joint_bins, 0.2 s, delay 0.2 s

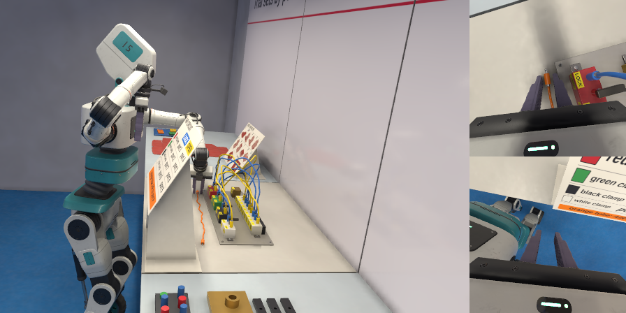R joints 137 57 -79 126 -34 112 66, 211 -222 358, -5 -1 -100, 29 -96 0, 32. L joints 88 19 -108 93 -97 99 172, 427 176 17, -5 47 -88, 99 12 0, 25. Torso joints 382. Base. Camera 659 -1840 752, -3 97 -25, 99 6 11

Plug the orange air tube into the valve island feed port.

128 128 128 128 128 128 128 63 128 128 128 127 128 128 128 1 128 128 128 128
